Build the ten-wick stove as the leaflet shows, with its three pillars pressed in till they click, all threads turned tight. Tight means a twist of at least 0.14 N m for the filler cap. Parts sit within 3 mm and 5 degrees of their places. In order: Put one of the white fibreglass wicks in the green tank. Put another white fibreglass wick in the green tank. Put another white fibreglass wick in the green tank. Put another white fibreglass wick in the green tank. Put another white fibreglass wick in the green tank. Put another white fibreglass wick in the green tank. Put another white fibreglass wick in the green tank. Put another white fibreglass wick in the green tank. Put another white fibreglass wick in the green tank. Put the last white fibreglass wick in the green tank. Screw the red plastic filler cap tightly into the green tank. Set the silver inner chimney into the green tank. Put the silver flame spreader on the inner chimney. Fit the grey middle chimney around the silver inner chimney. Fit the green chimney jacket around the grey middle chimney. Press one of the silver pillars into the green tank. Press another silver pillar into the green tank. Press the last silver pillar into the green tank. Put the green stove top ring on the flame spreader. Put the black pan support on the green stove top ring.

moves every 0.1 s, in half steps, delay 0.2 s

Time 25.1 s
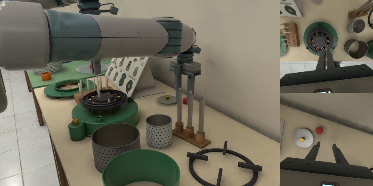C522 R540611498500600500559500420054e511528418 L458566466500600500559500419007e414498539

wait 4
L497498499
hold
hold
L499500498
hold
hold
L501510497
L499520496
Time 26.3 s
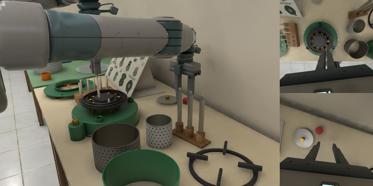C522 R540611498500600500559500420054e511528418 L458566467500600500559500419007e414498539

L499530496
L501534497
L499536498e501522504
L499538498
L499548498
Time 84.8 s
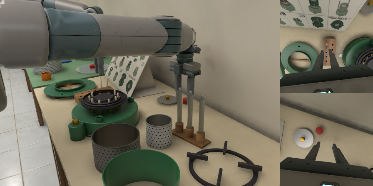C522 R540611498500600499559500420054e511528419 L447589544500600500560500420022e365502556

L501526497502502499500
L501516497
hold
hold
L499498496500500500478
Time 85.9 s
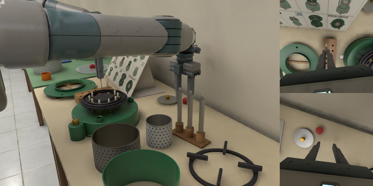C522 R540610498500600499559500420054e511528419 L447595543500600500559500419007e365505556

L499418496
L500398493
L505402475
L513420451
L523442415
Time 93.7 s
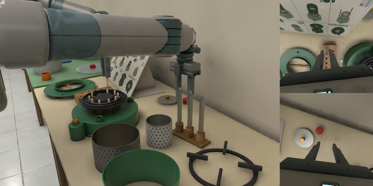C522 R540611498500600499559500420054e511528419 L454595548500600500560500420022e372503556

L501498497
hold
L501494497
L501478497
L499456498
L499426498
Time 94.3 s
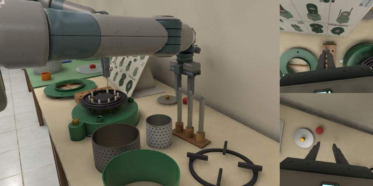C522 R540611498500600499559500420054e511528419 L454594547500600500560500420007e372503555

L498404494
L498406482
L499420467
L498440436e510468493
L500454406e521468491
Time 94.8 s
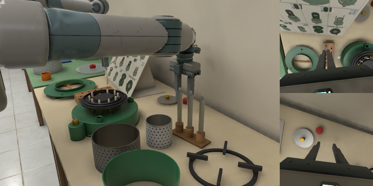C522 R540610498500600499559500420054e511528419 L454578546500600500560500420007e370496555

L499462383e531468489
L499464369
L498464364
L499466361
L499466361
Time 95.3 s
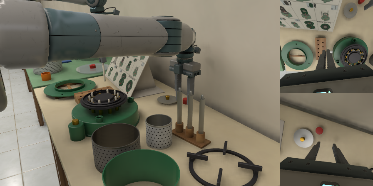C522 R540610498500600499559500420054e511528419 L454570524500600501560500420007e375490553

L498466364e564464474
L498470374
L497478391
L498492422
L498506451
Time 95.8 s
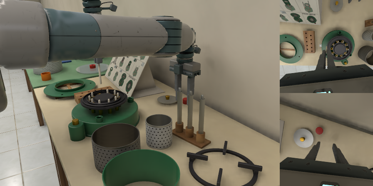C522 R540611498500600499559500420054e511528419 L454565499500600501560500420007e386483548

L499510474
hold
L498502494
hold
hold
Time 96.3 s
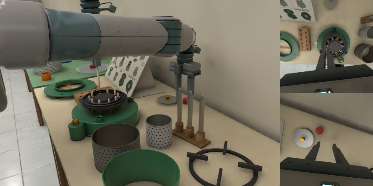C522 R540611498500600499559500420054e511528419 L454566493500600500560500420007e390482547

hold
hold
L498510497
L495520496
L495530496
L496534498
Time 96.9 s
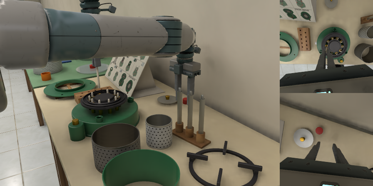C522 R540610498500600499559500420054e511528419 L453567492500600500560500420007e391483547

L499536498
L499538498
L501550497e514526503
L498564497
L498576497
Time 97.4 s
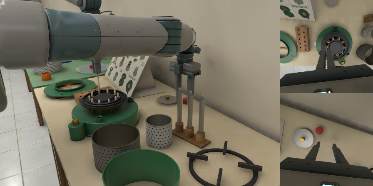C522 R540610498500600499559500420054e511528419 L453575492500600500560500420007e392488548

L499580498
L499572498
L499556498
L499536498
L499522498
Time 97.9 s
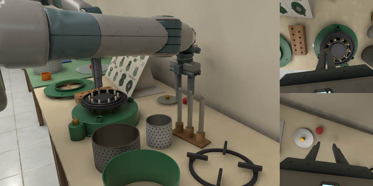C522 R540611498500600499559500420054e511528419 L453590492500600500560500420007e395496548

hold
L499504498
hold
hold
R497478488 L499498498502500499512
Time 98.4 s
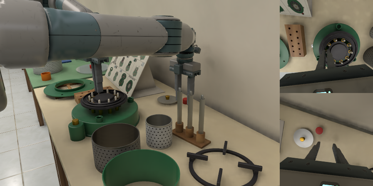C522 R540610498500600500559500420054e511528419 L453593492500600500560500420007e395499549

R496456476500502500500
R494426448500504500500
R491410422501506502500e566456404 L499498496
R492396402
R490392391501506502500
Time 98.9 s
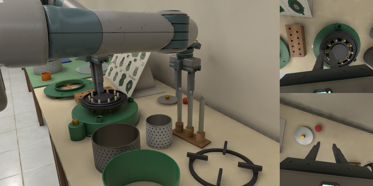C522 R539602492500600500558500419054e518522410 L453593493500600500560500420019e395498549

R489388390500506500500
R487388386498506501500 L499494498
R487388386498506501500 L499480498
R486388389499506503500 L503462501
R488396395499506503500 L520454508e504468492
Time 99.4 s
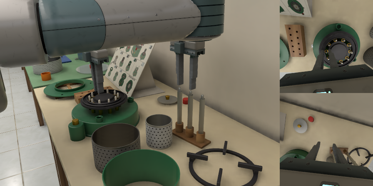C522 R538580471501600500555500416054e530510385 L453592492500600500560500420019e395498549

R488406407 L544458519e515474490
R493428428498504501500 L573476533e533492485
R494448448 L598496546500500500535e547506481
R496472472498502501500 L613510554
R496484486 L620516557
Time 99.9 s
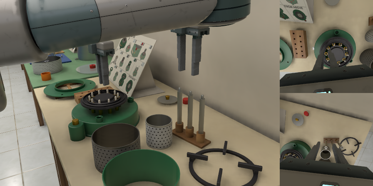C522 R536563454500600501552500415054e533501368 L463586497500600500560500420039e398494547

L623516558
L623518558
L621524556e578534458
L618532554
L598548546502500499500
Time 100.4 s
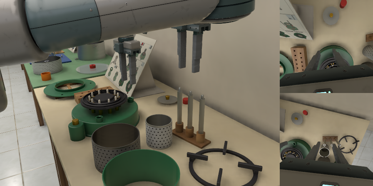C522 R536561452500600500552500414054e533501367 L488590508500600500559500420054e412500541

L574558535
L543556522
R497498499 L521546510
L508528504
hold
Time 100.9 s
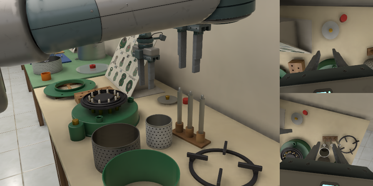C522 R536561452500600500552500414054e533501367 L502600515499600500560500420054e422509534

hold
hold
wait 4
R497500502 L496496501
hold
hold
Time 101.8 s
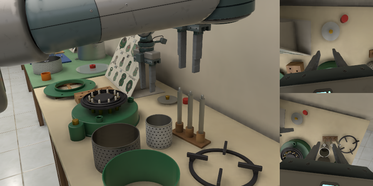C522 R536562452500600500552500414054e533501367 L503602515500600500559500420054e423510534

hold
hold
B500501499
B501508493
B503520480
L497500502 B506534465
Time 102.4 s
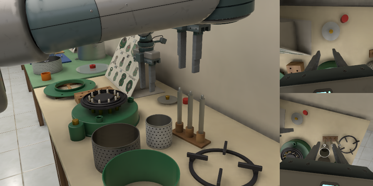C522 R536562452500600500552500414054e532501367 L503602515500600500559500419054e423510535

B508546454
B510555446
B511559441
B511559440
B510555443
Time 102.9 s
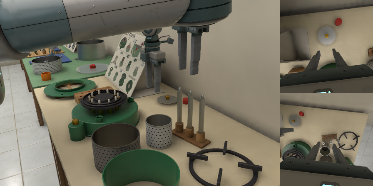C522 R534562448500600500538500407054e515501364 L511602515500600500546500411054e437510548

B509548450
B507538461
B504525474
B502511488
hold
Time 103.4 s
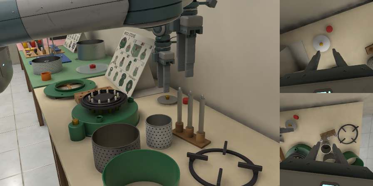C522 R531562443500600500520500402054e499501363 L521602513500600500529500404054e453510557

hold
hold
hold
hold
hold
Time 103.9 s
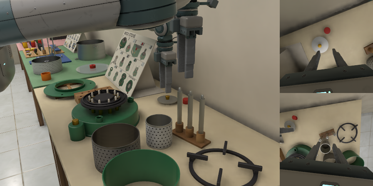C522 R531562441500600500519500402054e499501362 L522602512500600500528500404054e453510557

hold
hold
L516502502
L540508507
L572516510
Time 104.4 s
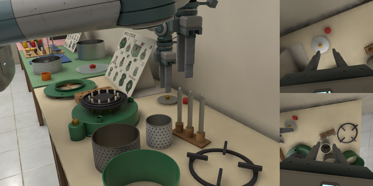C522 R531562441500600500519500402054e499501363 L522602512500600500528500404054e453510557

L597522513500502500500
L604528514
L598528515
L572528510
L542528506
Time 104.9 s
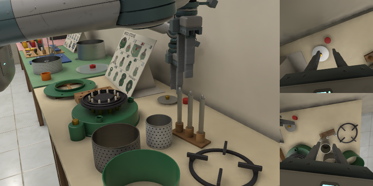C522 R531562441500600500519500402054e499501363 L538606515499600500527500404054e461519541

L519520504
L508512503
L502504504500500497500
hold
hold
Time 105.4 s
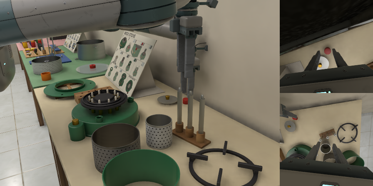C522 R531562441500600500519500402054e499501363 L546610516500600500527500404054e464524531

hold
L492514494
L487528488
L487540488
L490540493
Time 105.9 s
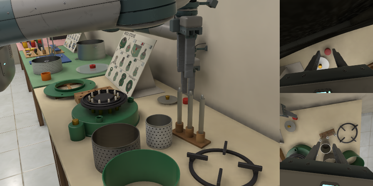C522 R531562441500600500519500402054e499501363 L546612515500600500527500404054e464526532

L494526498
L496514499
hold
L496500499500500500460
L496498499500500500460
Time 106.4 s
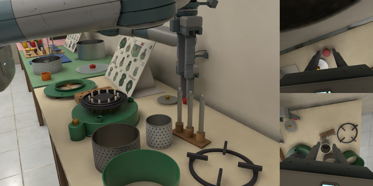C522 R531562441500600500519500402054e499501363 L545618514500600500527500404054e464529531

L496496499500500500460
L494496501500500500490
L494492501500500500490e504496488
L494474501500500500490
L493450500
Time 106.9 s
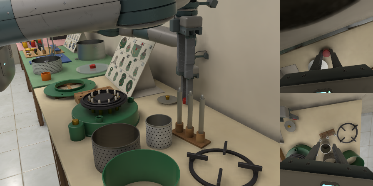C522 R531562441500600500519500402054e499501363 L545618514500600500527500404032e464529530

L480418490500498500500
L461396479
L431398462500496500500e479416574
L404414445500496500500e473422574
L382438434499494502500e469432569
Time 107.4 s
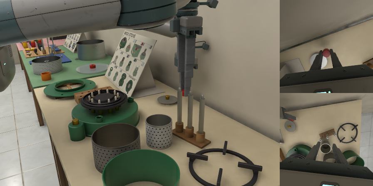C522 R531562441500600500519500402054e499501363 L541603511501600500528500404032e462517540

L373454427499494502500e469444559
L369462425498494503500e475454544
L368466423498494503500e478458534
L368466423498494503500
L366468422499492502500
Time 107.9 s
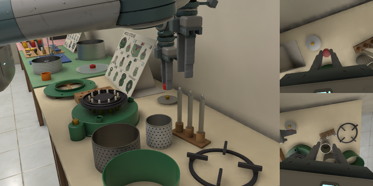C522 R531562441500600500519500402054e499501363 L517593497501600500532500405032e455504552

L367468421
L367468421499492502500e498468496
L369468422e502466487
L369468422500494503500e506464478
L369468422500494503500e510466470
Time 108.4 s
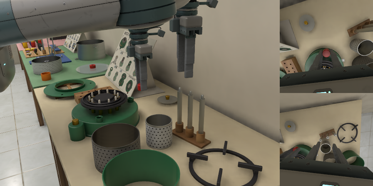C522 R531562441500600500519500402054e499501363 L492587482501600500536500407032e453496554

L369468422500492503500e513466462
L369468422e517466450
L367468421499494502500
L367472421499494502500
L369480422499494502500
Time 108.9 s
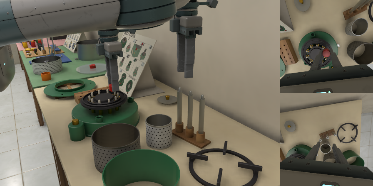C522 R531562441500600500519500402054e499501363 L466581466501600501540500409032e456487546

L375506427
L383536432499496502500
L410568447
L439584465e532562436
L464578481e523558462
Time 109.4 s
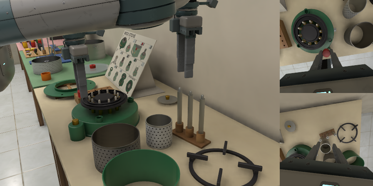C522 R531562441500600500519500402054e499501363 L443584452501600501543500410032e462487528

L481558491
L491534499
hold
L497506500
L497502500
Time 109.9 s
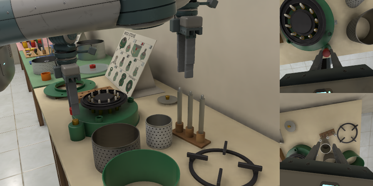C522 R531562441500600500519500402054e499501363 L438595449500600500544500410032e465496523

hold
hold
hold
L497508500
L496516499
L495524496
